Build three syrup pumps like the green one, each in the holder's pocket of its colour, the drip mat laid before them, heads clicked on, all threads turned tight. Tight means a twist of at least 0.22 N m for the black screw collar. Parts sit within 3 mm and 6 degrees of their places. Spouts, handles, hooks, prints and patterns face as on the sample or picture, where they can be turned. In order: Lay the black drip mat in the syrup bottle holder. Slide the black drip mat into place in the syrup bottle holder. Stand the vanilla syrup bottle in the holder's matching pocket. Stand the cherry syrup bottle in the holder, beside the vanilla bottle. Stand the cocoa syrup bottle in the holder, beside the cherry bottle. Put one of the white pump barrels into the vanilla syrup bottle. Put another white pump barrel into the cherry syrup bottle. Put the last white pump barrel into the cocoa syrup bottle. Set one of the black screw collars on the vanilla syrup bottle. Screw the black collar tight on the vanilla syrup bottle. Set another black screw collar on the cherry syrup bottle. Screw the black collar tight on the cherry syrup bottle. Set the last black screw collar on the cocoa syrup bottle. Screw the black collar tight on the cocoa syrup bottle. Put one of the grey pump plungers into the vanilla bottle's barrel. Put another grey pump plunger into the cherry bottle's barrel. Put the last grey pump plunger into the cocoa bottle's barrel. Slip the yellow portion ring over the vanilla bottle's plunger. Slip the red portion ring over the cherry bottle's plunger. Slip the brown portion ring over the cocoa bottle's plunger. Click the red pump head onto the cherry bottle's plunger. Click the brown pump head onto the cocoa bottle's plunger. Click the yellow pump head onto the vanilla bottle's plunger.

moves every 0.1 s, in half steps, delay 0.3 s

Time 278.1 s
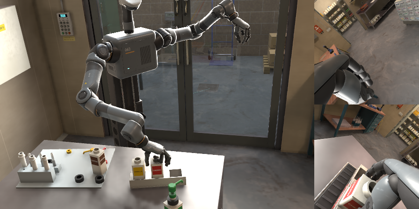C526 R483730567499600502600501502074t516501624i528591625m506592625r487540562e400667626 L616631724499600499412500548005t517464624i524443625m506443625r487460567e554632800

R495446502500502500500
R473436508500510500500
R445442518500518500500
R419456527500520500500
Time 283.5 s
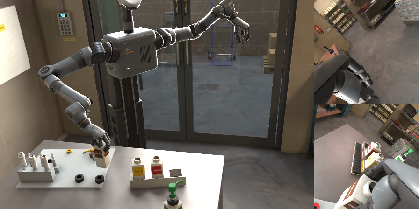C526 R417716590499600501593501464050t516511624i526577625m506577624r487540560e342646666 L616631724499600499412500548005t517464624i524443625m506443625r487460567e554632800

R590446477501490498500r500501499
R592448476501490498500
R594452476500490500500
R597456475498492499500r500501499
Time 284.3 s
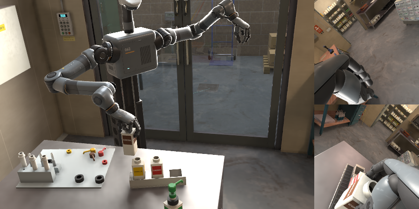C526 R456694580499600501597502478050t516511624i526577625m506577624r487542557e359645637 L616631724499600499412500548005t517464624i524443625m506443625r487460567e554632801

R607488473500490500500
R604502474500490500500
R600520474499488497500
R592540477499488497500
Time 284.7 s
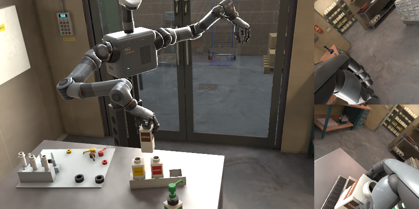C526 R478689574499600502599502485050t516511624i526577625m506577624r486542556e378651625 L616631724499600499412500548005t517464624i524443625m506443625r487460567e554632801

R577564482498488499500
R556580484498488499500
R534586490499490497500
R518578494499494497500
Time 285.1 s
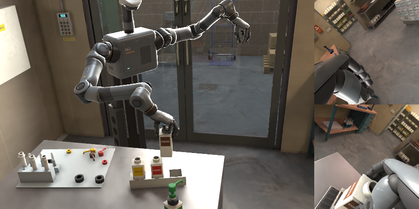C526 R499695569498600502600502494050t516511624i526577625m506577624r486542556e401654618 L616631724499600499412500548005t517464624i524443625m506443625r487460567e554632801

R505562498498496499500
R501542498
R498522499
hold
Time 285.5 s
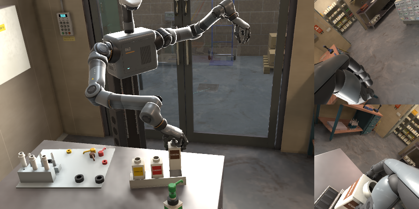C526 R506712567498600502600502501050t516511624i526577625m506577624r486542556e413659619 L616631724499600499412500548005t517464624i524443625m506443625r487460567e554632801

hold
hold
hold
hold
R497510501500498500500
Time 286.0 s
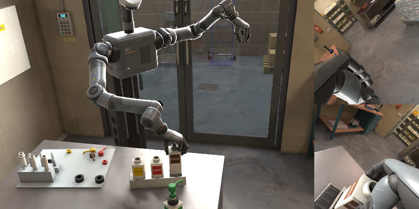C526 R506716567498600501600502501050t516511624i526577625m506577624r486542556e415660620 L616631724499600499412500548005t517464624i524443625m506443625r487460567e554632801

R497522501501498498500
R498522499
R500516500
R500520500
R499528502
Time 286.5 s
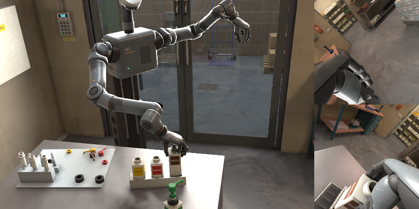C526 R505719567499600502600501502050t516511624i526577625m506577624r486542556e415661621 L616631724499600499412500548005t517464624i524443625m506443625r487460567e554632801

R499536502
R500538500
R500532500
R500522500
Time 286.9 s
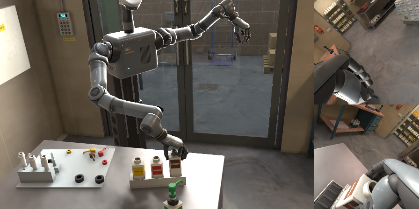C526 R505724567499600502600501502050t516511624i526577625m506577624r486542556e416663622 L616631724499600499412500548005t517464624i524443625m506443625r487460567e554632801

R499512502
hold
hold
hold
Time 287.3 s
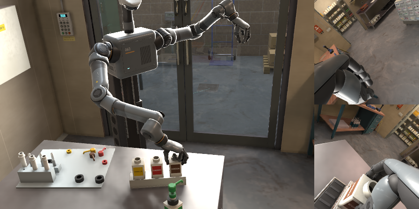C526 R505731567499600502600501502050t516511624i526577625m506577624r486542556e419664623 L616631724499600499412500548005t517464624i524443625m506443625r487460567e554632801

Rt502521497i499490498m500489498
Rt501507500i500496500m500496500
Rt500499500i500501500m500501500
Rt500499500i500501500
R498500499t500499500i500502500m500502500
Rt500498500i500502500m500502500
Rt500495500i501507500m500507500r500499502
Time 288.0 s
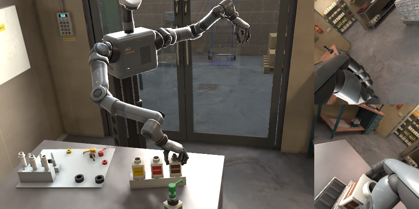C526 R505731568499600502600501502054t516508624i526579625m506579625r486542556e419665623 L616631724499600499412500548005t517464624i524443625m506443625r487460567e554632801

Rt500492500i501511500m500512500r500499505
Rt500495500m500510500r500499505
Rr500499506
Rt501501500r500499505
Rr500499504
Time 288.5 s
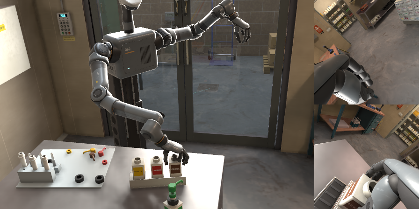C526 R505731567499600502600501502069t516502624i527588625m506588625r487541560e419665623 L616631724499600499412500548005t517464624i524443625m506443625r487460567e554632801

R500494500r500500503
R500470500
R496446500500502500500r500500501
R478434502500510500500e446484488
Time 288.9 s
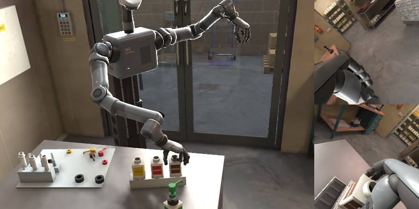C526 R505731567499600502600501502072t517502624i528591625m506591625r487540565e419665623 L616631724499600499412500548005t517464624i524443625m506443625r487460567e554632801

R453440504500520500500
R422452506500524500500
R399466508500524500500
R388478510502520501500
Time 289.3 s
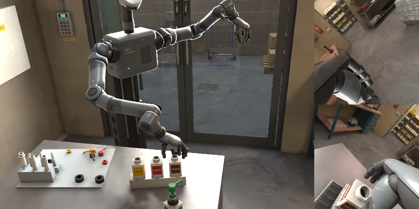C526 R502719567499600501600501497072t517502624i528591625m506591625r487540567e413662621 L617631724499600499412499548005t517464624i524443625m506443625r487460567e554632801

R390486510502516501500
R390490509502514501500
R388492508500514500500
R388492510500514500500
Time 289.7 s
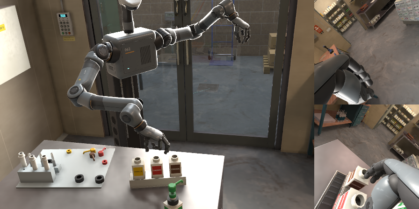C526 R481712569499600501598501481072t517502624i528591625m506591625r487540567e390661624 L616631724499600499412500548005t517464624i524443625m506443625r487460567e554632800

R388494510502512501500
R388496510502512501500
R388498510502512501500
R388498510502512501500
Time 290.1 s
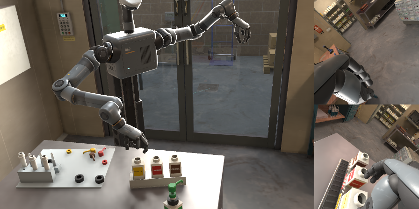C526 R457710571500600501595501470072t517502624i528591625m506591625r487540567e369655633 L616631724499600499412500548005t517464624i524443625m506443625r487460567e554632800

R388498508500512500500
R390500509500512500500
R390500510502512501500
R388502510502512501500
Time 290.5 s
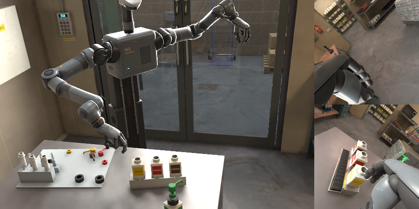C526 R433709573500600501592501462072t517502624i528591625m506591625r487540567e353643643 L616631724499600499412500548005t517464624i524443625m506443625r487460567e554632800

R386504509501512503500
R385504511501512503500
R388502510502512501500
R388504510502514501500e484510554
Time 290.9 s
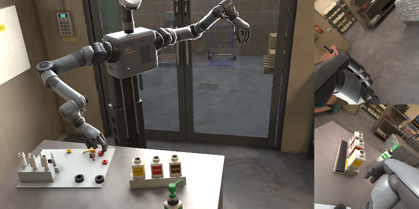C526 R409709575500600501589500454072t517502624i528591625m506591625r487540567e344637656 L616631724499600499412500548005t517464624i524443625m506443625r487460567e554632801

R388504508500514500500e487506547
R388506508500514500500e490504539
R388506510501516503500e493508538
R390506510501516503500e496510531
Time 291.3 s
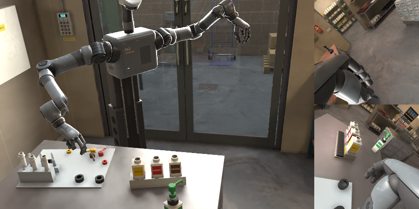C526 R385709577500600501584500445072t517502624i528591625m506591625r487540567e339639669 L616631724499600499412500548005t517464624i524443625m506443625r487460567e554632801

R390508509502518501500e497506527
R402508507500520500500
R417508507500522500500
R446506504499520502500
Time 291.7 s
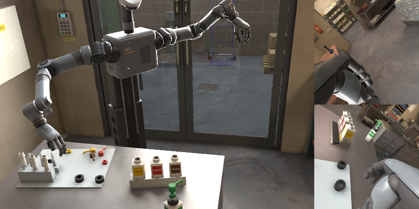C526 R360711580500600501577501436072t517502624i528591625m506591625r487540567e338641677 L616631724499600499412500548005t517464624i524443625m506443625r487460567e554632801

R475504503499514502500
hold
R500500500502502501500
R501500498
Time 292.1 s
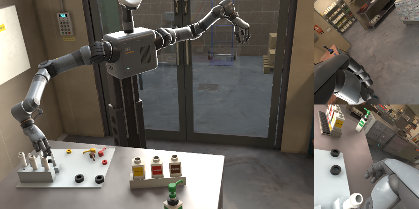C526 R345712581500600501566500425072t517502624i528591625m506591625r487540567e337642681 L616631724499600499412500548005t517464624i524443625m506443625r487460567e554632801

hold
R500504500t500503500i500498500m500497500
R499520502t500508500i499492500m500492500
R498538504497502501500t500512500i499489500m500488500
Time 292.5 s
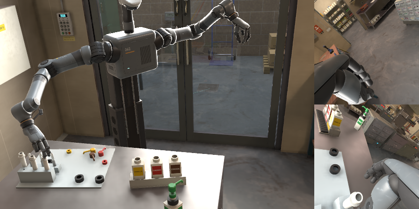C526 R345712581500600502565501424072t517502624i528591625m506591625r487540567e337642681 L616631724499600499412500548005t517464624i524443625m506443625r487460567e554632801

R499540502t500512500i499489500m500488500
R502532501500500500500t500510500i499490500m500493500
R500518500t500505500i500497500r500500499
Rt500499500i500498500m500498500r500500499
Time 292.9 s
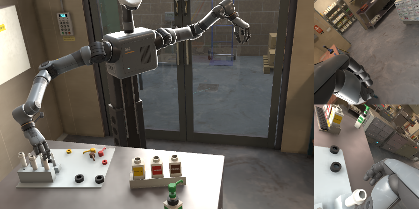C526 R345718581500600501565501424054t517511624i527582625m506582625r487540567e338644681 L616631724499600499412500548005t517464624i524443625m506443625r487460567e554632801

Rt500502500i500498500m500497500r500500501
Rt500508499i499494499m500495499r500500499
Rt500501500i500498500m500498500r500500501
Rt500505499i500497499m500497499r500500499
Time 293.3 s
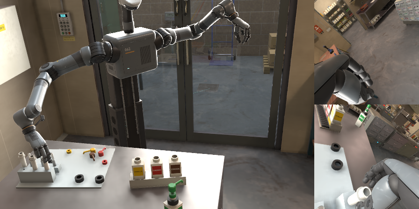C526 R345721581500600501565501424043t517517624i526576625m506576625r487540566e339646681 L616631724499600499412500548005t517464624i524443625m506443625r487460567e554632801

Rt500502500i500496500m500496500r500500501
hold
Rt500503501m500496501
Rt500503500i500496500m500496500
Rt500504500i500496500m500495500
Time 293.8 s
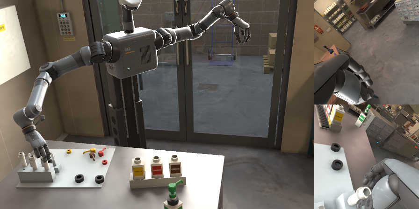C526 R345721581500600501565501424032t517522623i526571624m506572624r487540566e339646681 L616631724499600499412500548005t517464624i524443625m506443625r487460567e554632801

Rt500505500i500496500m500495500
Ri500496500m500495500
Rt500499500i500496500m500498500
Ri500496500m500501500
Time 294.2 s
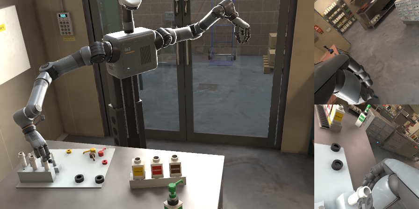C526 R345721581500600501565501424024t517526623i525566624m506566624r487540567e339646681 L616631724499600499412500548005t517464624i524443625m506443625r487460567e554632801

hold
Rt500507499i500499499m500497499r500500499
Rt501512498i500498499m500495498r500500497
R500490500t500510498
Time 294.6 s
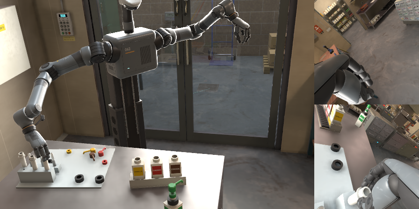C526 R345721581500600501565501424021t517526624i525563625m506564625r487540567e339646681 L616631724499600499412500548005t517464624i524443625m506443625r487460567e554632801

R500472500t500507499m500496499r500500497e494480504
R500454500t501507498i500496499m500495498r500500497
R500444500t501509498i500495499m500494498r500500497e496490514
R503438499r500500497e500504515
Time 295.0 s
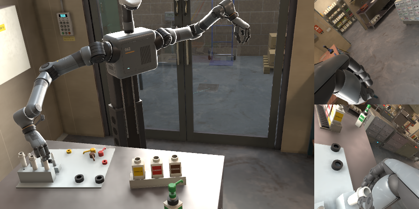C526 R345720581500600501565501424019t517528624i525563624m506564625r487540565e338646681 L616631724499600499412500548005t517464624i524443625m506443625r487460567e554632801

R503438499m500493498r500500497e503514514
R523442497t501510498e504518510
R561454493498500499500r500501497e506524507
R592466488t502511497i500495498e504516500
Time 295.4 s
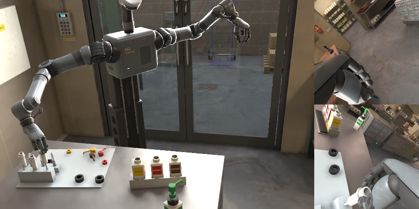C526 R345709581500600501565501424018t517528624i525562624m506564625r487540561e337643683 L616631724499600499412500548005t517464624i524443625m506443625r487460567e554632801

R603472487499500502500m500493497e502504490
R609476487t502512497r500501499e500492480
R609480487498500499500i500494498
R608482486r500501499
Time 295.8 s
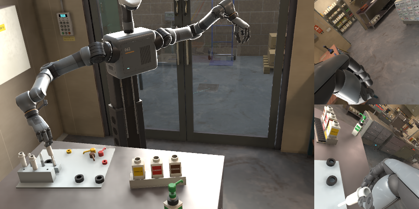C526 R356699580500600500565500424018t517529624i525562624m506563625r487541558e338647685 L616631724499600499412500548005t517464624i524443625m506443625r487460567e554632801

R608482486
R608482486t501512497m500492497
R609482487498500499500
R609484487
